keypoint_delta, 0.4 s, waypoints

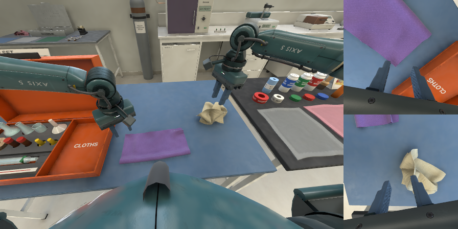R 186 291 372, -7 100 -3, -31 1 95, 38. L -185 360 266, -7 100 5, -81 -2 -59, 40. Base. Head -5 46. Camera 456, 0 72 70, 100 0 0

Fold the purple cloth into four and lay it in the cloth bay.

R602507533475498500484498493 L484549488513505518535497466 B500500500
